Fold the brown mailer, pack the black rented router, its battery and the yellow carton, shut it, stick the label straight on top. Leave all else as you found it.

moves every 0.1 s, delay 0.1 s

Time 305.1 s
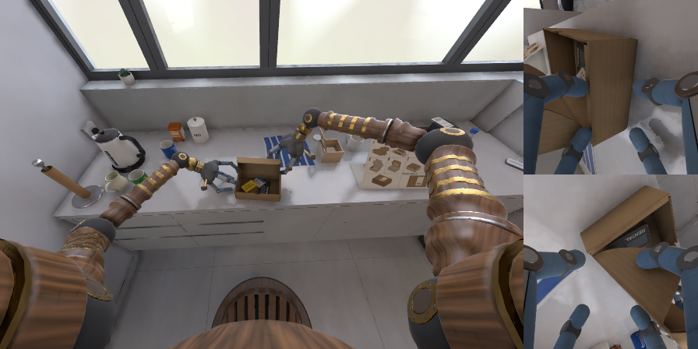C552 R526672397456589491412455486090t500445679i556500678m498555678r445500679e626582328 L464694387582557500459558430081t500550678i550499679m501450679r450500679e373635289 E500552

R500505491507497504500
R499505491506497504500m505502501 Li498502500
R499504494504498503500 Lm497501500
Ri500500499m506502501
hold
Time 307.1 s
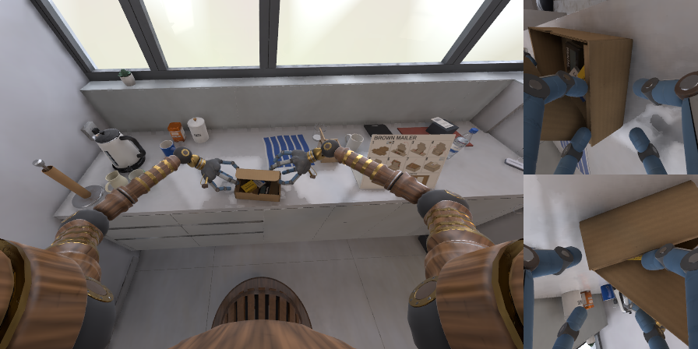C552 R526682395423563505440431460105t500439679i558506678m498564678r439500679e636617306 L463693388574567499452553430082t500550678i551499679m501449679r450500679e369629294 E500552

Ri504494501m507494500
Ri505493501m508494500 Lm491507498
Ri505492501m508493500
Rm509493500 L496500500i493506499
Ri506491502m509492500 L492493500500499503500
Ri506490502m510492500 L487482500501499506500m491508498
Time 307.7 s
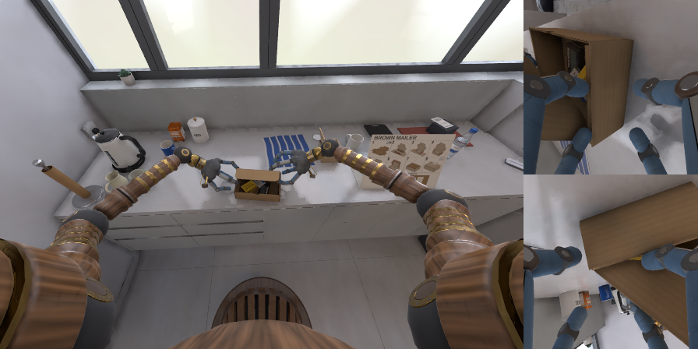C552 R525682395423563505441430460104t500439679i559506678m498563679r439500679e636617305 L463692387574568498451552430080t500550678i549501679m499451680r450500679e369628294 E500552

Ri507489502m510492499 L481470499502499509500i495504498m492506497e481471504
Rm510494499 L480461496502500512500i501498499m500501499e477461507
Ri507487501 L485457494502500514500i504495501m506495501e480456511
Ri507486501 L493453492502501515500i505495501m507494502e484451515
Ri508486501m510496499 L501451490501501516500i504497501m505495501
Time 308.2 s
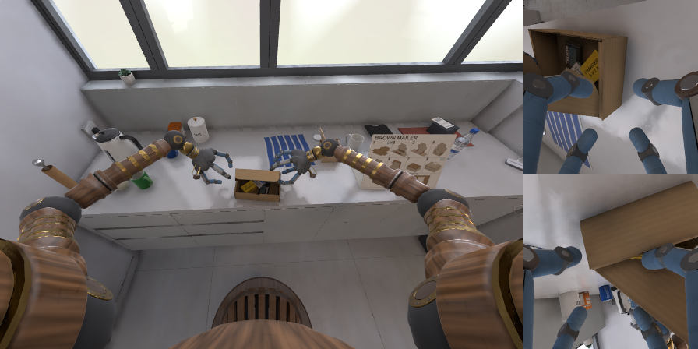C552 R526682394423564505440430460100t500439679i559505679m499559679r439500679e637617305 L454670385554584502439540432079t500550678i548501679m498452679r450500679e358607297 E500552

R501506498i508485501 L508451487501501517500
Ri509484501m510497499 L514453486502502517500e503446528
Ri509483501 L524460486502502517500
Ri509482501m510498499 L534468486501501517500
Ri509482501m510499499 L542481487501501516500
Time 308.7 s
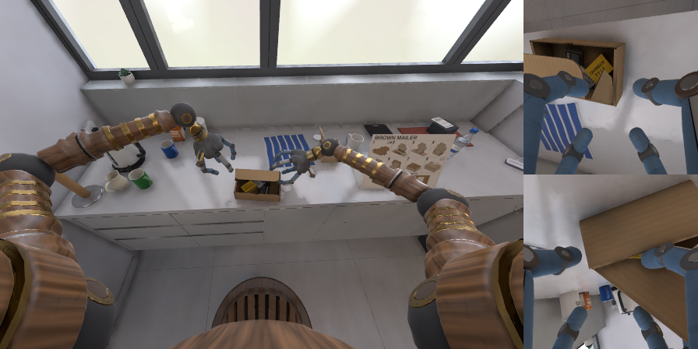C552 R526681395423564505440430461100t500439679i560504679m500559679r439500679e637616306 L463650378527596504429523433081t500550678i550500679m500450679r450500679e361578312 E500552

Ri510481500 L547492489501501514500e546472546
Ri510480500m510500499 L550499489501501513500e551479544
L549501491502501512500e556485541
Ri510479500m509501499 L543504496501501509500e551491533
Ri510479500 L535507500501501506500
